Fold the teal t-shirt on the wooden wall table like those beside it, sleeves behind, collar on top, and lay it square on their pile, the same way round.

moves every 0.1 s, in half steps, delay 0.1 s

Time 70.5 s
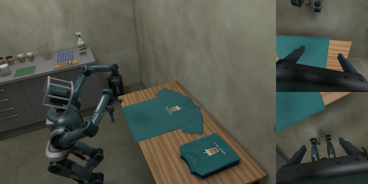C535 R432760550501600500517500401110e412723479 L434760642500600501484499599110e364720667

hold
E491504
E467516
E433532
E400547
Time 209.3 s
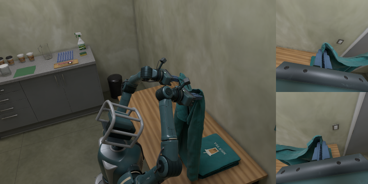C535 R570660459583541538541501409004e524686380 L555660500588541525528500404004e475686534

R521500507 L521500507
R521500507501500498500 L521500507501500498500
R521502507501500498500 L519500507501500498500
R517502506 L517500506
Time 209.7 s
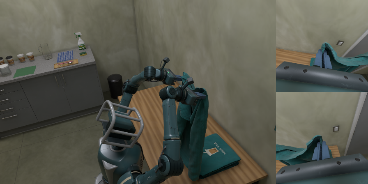C535 R574660460584539538541500409004e525687382 L559660501588539526528501404004e477687534

R513500505501500498500 L515500505501500498500
R511498504 L511500504
R511500504501498498500 L509500503501500498500
R508500503 L508500503
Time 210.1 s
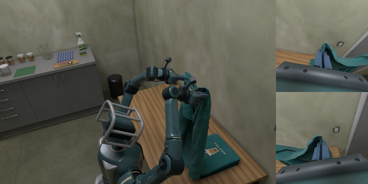C535 R577660461584538538541500409004e526687383 L562660502589538526528501404004e478688534

R506500502501500498500 L506500502
hold
hold
hold
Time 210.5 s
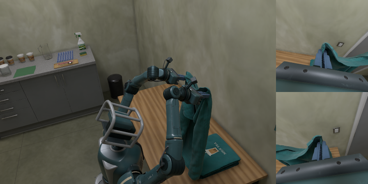C535 R578660462585537538541500409004e526688383 L563660502589538526528501404004e478688534

hold
hold
hold
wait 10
R502500501 L501500503499498497500
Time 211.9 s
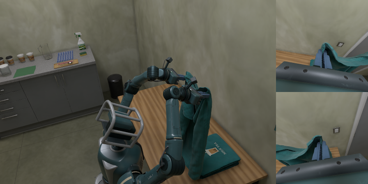C535 R578660462585537538541500409004e526688383 L563660502589538526528501404004e478688534

L503500503
R506500502 L508502503
R508500503 L509502503
R512502502 L511500504
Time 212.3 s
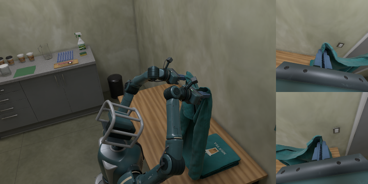C535 R579660462585537538541500409004e527688383 L564660503589537526528500404004e479688534

R516502503 L513500505
R519502507 L517502506501500498500
R521504507 L521504507
R523504508501500498500 L525504509
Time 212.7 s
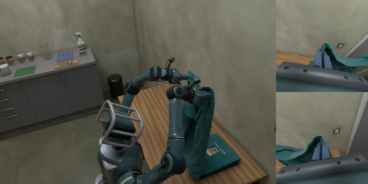C535 R582660463585537538541500409004e528688384 L567660504589536526528500404004e480689534

R525504509 L525504509501500498500
R525504509 L525504509
R525506509501500498500 L525506509
R525506509 L525506507
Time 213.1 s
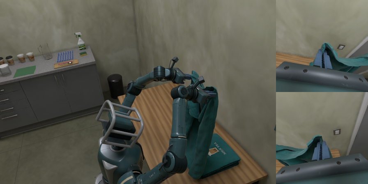C535 R588661465585536538541500409004e529689386 L573661506590536526528500404004e482690534

R525506507 L525506509501500498500
R525506509501500498500 L525506509
R525508509 L524506510
R523508508 L523508508501500498500
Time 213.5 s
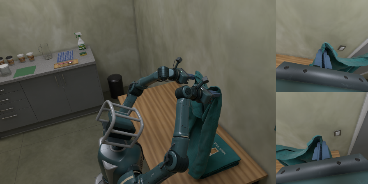C535 R593663467585535538541500409004e531690388 L578663508590535526528500404004e485691533

R521506507501498498500 L521506505
R517506506 L517506506
R515506505 L515506505
R511504504 L511504504
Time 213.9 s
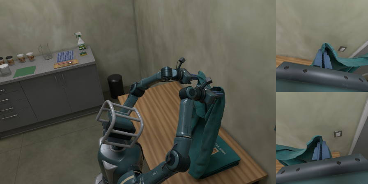C535 R598664468585535539541500409004e533692390 L582664509590534526528500404004e487693533

R507502505 L508502503
R506502502 L506502502
hold
hold
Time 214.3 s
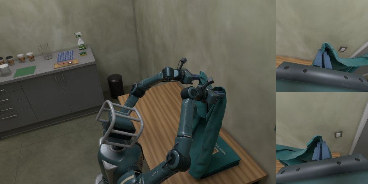C535 R599665469585535539541500409004e534692391 L584665510590534526528500404004e488693533

hold
hold
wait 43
R502500501503500499500 L502500501
R504502501 L504500501499500497500
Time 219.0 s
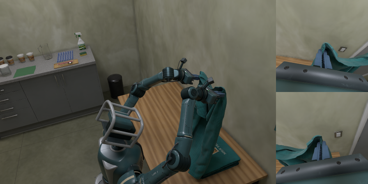C535 R599665469585534539541500409005e534692391 L584665510590534526528500404004e488693532

R508502503 L506502502
R509502505 L509502505
R513504506 L513502506
R515504505 L517504506
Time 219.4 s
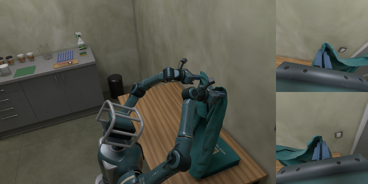C535 R601666470586534539541501409005e535693392 L586665511591534526528499404004e489694533

R520504505501500498500 L519506507
R523506508 L523506508
R523506508 L523506508501500498500
R523506508 L523508508
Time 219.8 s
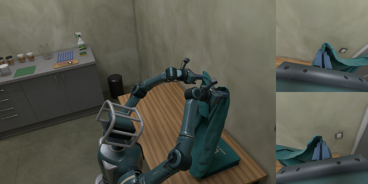C535 R605667471586533539541501409004e536694393 L590666512591534526528499404004e491695532

R523508508501500498500 L523508508
R523508508 L523506508
R523508508 L523506508
R522508510 L523508508501500498500
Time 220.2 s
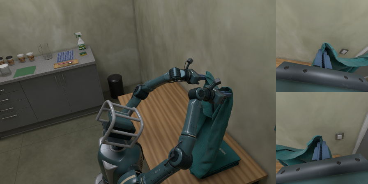C535 R610668473586533539541501409004e537695396 L595668514591533526528499404004e493696530

R518508508 L521508507
R517506506 L516508508
R514504503 L511504504
R509504503 L509502503
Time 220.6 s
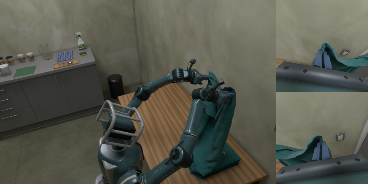C535 R615670474586533539541501409004e539697400 L599670515591532526528499404004e496698529

R505502504501500498500 L508502503
R504500501
R502500501
L500500500
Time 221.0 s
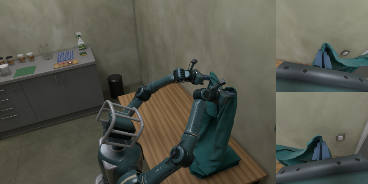C535 R616671475586532539541501409004e539697400 L601670516591532526528499404004e496698528

hold
hold
hold
hold
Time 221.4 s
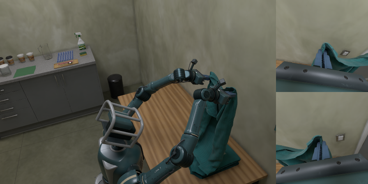C535 R616671475586532539541501409004e539697400 L601670516591532526528499404004e496698528

hold
hold
hold
hold
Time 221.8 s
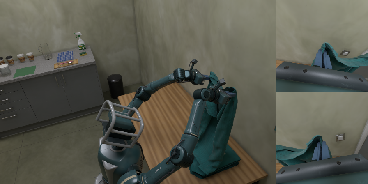C535 R616671475586532539541501409004e539697400 L601670516591532526528499404004e496698528

hold
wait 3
R496496499497500501500 L498498499502500501500
R494494498 L497496497
R491488497 L493490495
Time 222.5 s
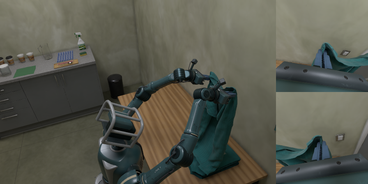C535 R616670475586533538541500409004e539697400 L601670516591532526528500404004e496698528

R489484496 L489484496
R483478494 L483478494
R479474493 L477474492
R474470491 L474470491
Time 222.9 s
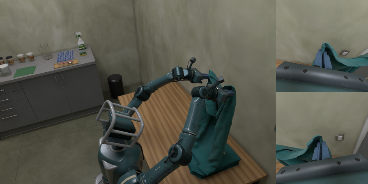C535 R613666474586533538541500409004e537696401 L598667515591533526528500404004e495697527

R468466489 L470466490
R463464489499498502500 L465464486499498502500
R462464487 L463464485
R462466487499500502500 L461466484
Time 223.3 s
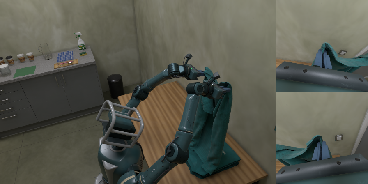C535 R606659471586534539541500409004e534692401 L591659512590533527528500404004e493693524

R460468486 L460468488499500502500
R458470487 L458470487
R457472485499500502500 L457472485
R455472482 L455474482
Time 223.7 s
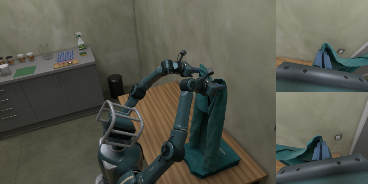C535 R596652468586535538541500409004e528688400 L581652509590534527528500404004e488688522

R453472484 L453472484499500502500
R451472483499500502500 L450472485
R451476483 L449476482499500502500
R450480485499498502500 L451480483499500502500
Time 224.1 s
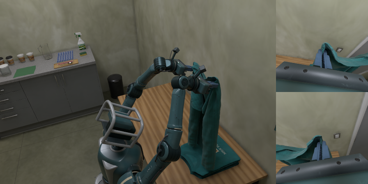C535 R587647465585536538541500409004e524685398 L572647505590535526528500404004e484686521

R450484485499500502500 L453484484499500504500
R453490484499500504500 L451490483
R453494484 L451494483499500502500
R450498485499500504500 L450498485501500504500
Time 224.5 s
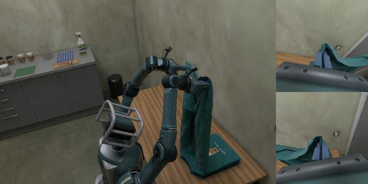C535 R576644461585538538541500409004e520683395 L561644502589537526528500404004e479683521

R449500482499500504500 L449502482
R447502482499498504500e479488474 L447502482499500504500
R446502484498498506500 L449504482498500506500
R451504483498500506500 L451504483498500506500
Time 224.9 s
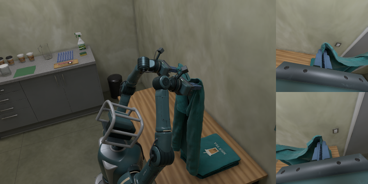C535 R563644457583541538541500409004e515680389 L549645497588540526528500404004e473681523

R456506487497500503500 L455506484498498506500
R462506487497500503500 L462506487
R468506489499500504500 L468506489499500504500
R474510491499500504500 L474510491499500504500
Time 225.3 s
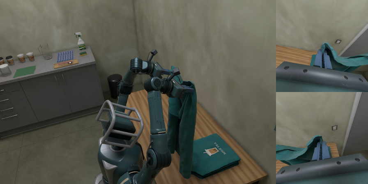C535 R556645454582543536541499409004e513680386 L541646495587543526528500404004e470680524

R477516492499500504500 L477516492499500504500
R479520493499498504500 L479522493499500504500
R481524493499498504500 L481524493499500504500
R486526497499500504500 L485526495
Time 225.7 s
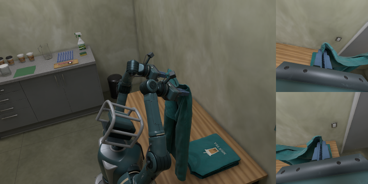C535 R551649452581546536541500409004e513680383 L536650493585545525528500404004e468680526

R490526499 L491526497499500502500
R496524499 L496524501
R500522500 L502522501
R506520502 L506520500
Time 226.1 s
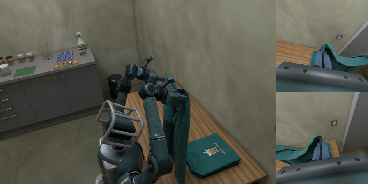C535 R549655452581547536541500409004e514681379 L534655492585546525528500404004e468681530

R509518505 L509518503e498504512
R511514504501500498500 L511514504501500498500
R513510505 L513510505
R516508503501498498500 L515508505501500498500
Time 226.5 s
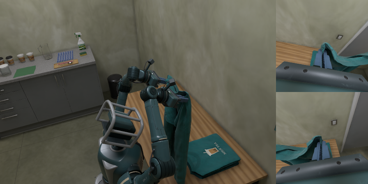C535 R551658453581546536541500409004e516683377 L536658493585546525528500404004e468683533

R519504507501498498500 L519504507501500498500
R523502508501500496500 L523502508501500496500
R526502509 L526500509501500496500
R532502511501500496500 L530500510501500496500
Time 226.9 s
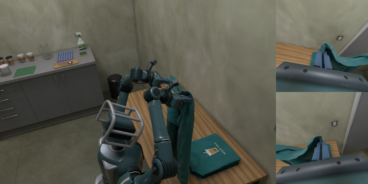C535 R555659454582544536541500409004e518684377 L541659495586544525528500404004e469684534

R534500512501500496500 L534500512501500496500
R536500512501500496500 L536500512501500496500
R538502513501500496500 L538500513501500496500
R538500513502500494500 L540500514501500496500
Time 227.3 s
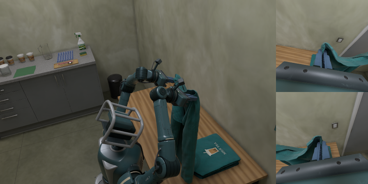C535 R563659457583542537541499409004e521685379 L548659497587542526528500404004e472685535

R538500511 L540502514501500496500
R540500512503498497500 L538500513502500494500
R538502513503498497500 L538502513
R536502512501500496500 L536500512501500496500
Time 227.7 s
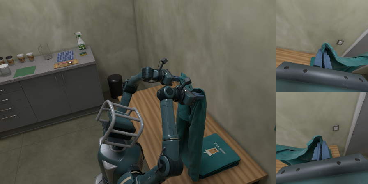C535 R571659460584539538541500409004e524686381 L557660500588539526528501404004e476687535

R534502512 L534500512
R532502511501500498500 L532502511
R530502510501500496500 L530502510499498497500
R528502510 L528504510501498496500
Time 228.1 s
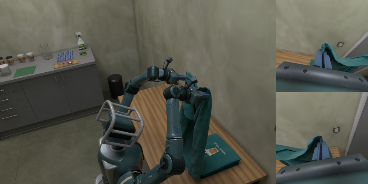C535 R580660462585537538541500409004e527688384 L565660503589537526528500404004e480688534

R528504510 L528504510501500496500
R528506510501500498500 L528504510
R527506507501500496500 L526506509501500498500
R527506507 L525506509
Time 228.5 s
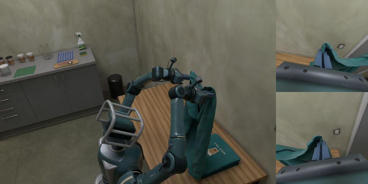C535 R585661464585536538541499409004e529689386 L570661505590536526528500404004e482690534

R526506509 L526506509501500498500
R526508511 L526506509
R525508509501500498500 L525508509501500498500
R525508507 L525506509
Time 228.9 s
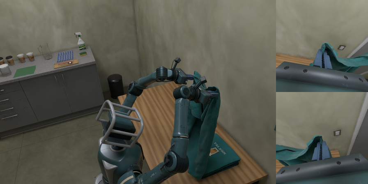C535 R591663466585535538541499409004e531690388 L576663507590535527528501404004e484691534

R523506508 L525506509
R523506508 L523506508
R523506508 L523506508
R523508508 L523506508
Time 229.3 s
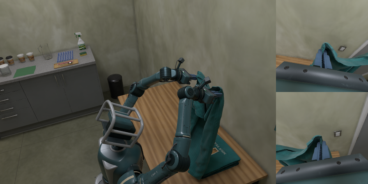C535 R596664468586535538541500409004e533692390 L581664509590534526528500404004e487692533

R521506507 L521506507
R519506507 L519506507
R517506506 L517506506
R515506505 L515506505
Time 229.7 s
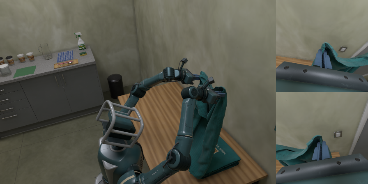C535 R601666470586535538541500409004e535693392 L586666510590534527528501404004e489694532

R511504504 L513504505
R509502503 L509502503
R508502503 L506502502
L504502501
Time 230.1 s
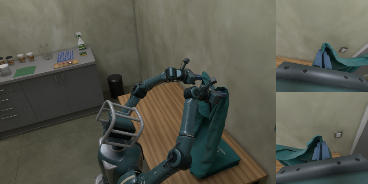C535 R603666470586535538541500409004e535694394 L588666511590534526528501404004e491695532

R502502501
L502500501
hold
L500500500
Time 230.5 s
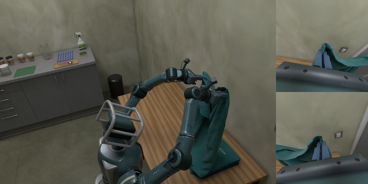C535 R604667470586535538541500409004e536694394 L589667511590534526528501404004e491695532

hold
hold
hold
hold
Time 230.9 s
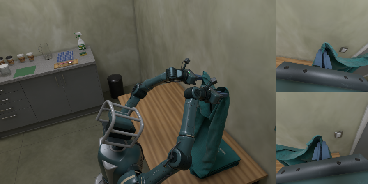C535 R604667470586535538541500409004e536694394 L589667511590534526528501404004e491695532

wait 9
R500500500501498498500 L500502500
R502502501 L500504500499500497500
R506508502503500499500 L504506501
R508512503 L505510504
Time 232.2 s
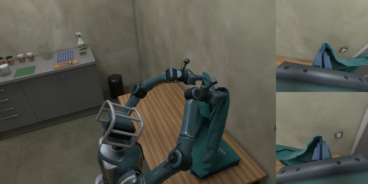C535 R604667471586534539541500409004e536694393 L589667511590534526528500404004e491695533

R508514503 L509516503
R509516503 L511518504
R513522505 L513522505
R515526505e505506491 L514526507
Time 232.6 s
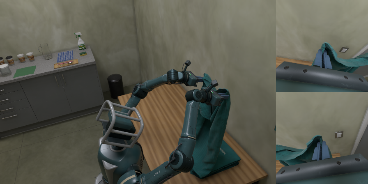C535 R606670471586534539541500409004e537695392 L591671512590534526528500404004e491696534

R517530506 L517530506
R519532507501498498500 L519532507501500498500
R523536508 L521534505
R525534509501500498500 L525536509
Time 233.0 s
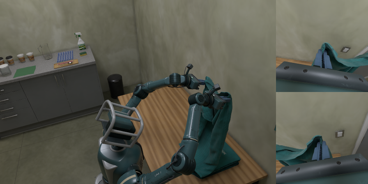C535 R611678473586533539541500409004e540698390 L596678514591533526528500404004e493700537

R523536508 L525534509501500498500
R523534508501500498500 L522534510
R525534509 L523534508
R524534510 L525534509
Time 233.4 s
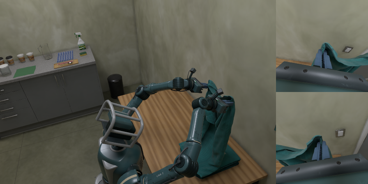C535 R615685475586532539541500409004e542701390 L600685515591532526528500404004e495703539

R524534510501500498500 L526534509501498498500
R526534511 L526532509
R526532509 L525532509501500498500
R526532509501498498500 L525532509
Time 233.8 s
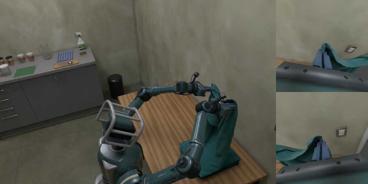C535 R621692477587531539541500409004e545704391 L606692517591531527528500404004e498707540

R525532509 L526534511
R526534509501500498500 L526532509501500498500e508512501
R526532509 L526534509
R526532511 L526532509501500498500
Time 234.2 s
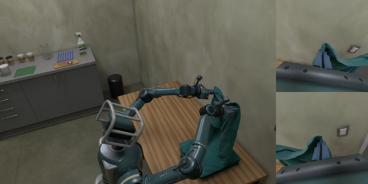C535 R627700479587530539541500409004e548709394 L612700520591530527528500404004e500711540

R526532509501500498500 L526532511
R526534509 L526532509501500498500
R526532509 L526532509
R526532509501500498500 L526532511
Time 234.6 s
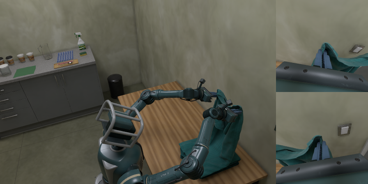C535 R632706481587529539541500409004e550712395 L617707521592529527528500404004e503714540

R526532511 L525532513501498498500
R526534509501500498500 L526534511
R526532509 L526532509
R526532509501500498500 L526532509501500498500
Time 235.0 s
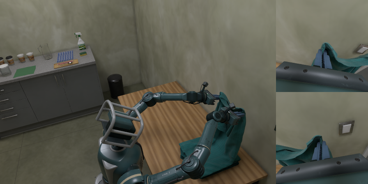C535 R639714483587528539541500409004e552717399 L624715524592528527529500404004e506719539

R526532509 L525532513
R526532509501500498500 L525534513501498498500
R525532509501500498500 L526532511
R525530509501500498500 L524530510
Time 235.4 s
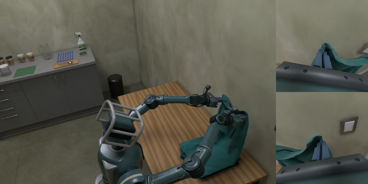C535 R644721485588527539541500409004e554720402 L629721526592527528529500404004e509723538

R523526506501500498500 L521526512499498497500
R519522507 L520524509
R517520506501500498500 L517520506501500498500
R515516505 L513516506
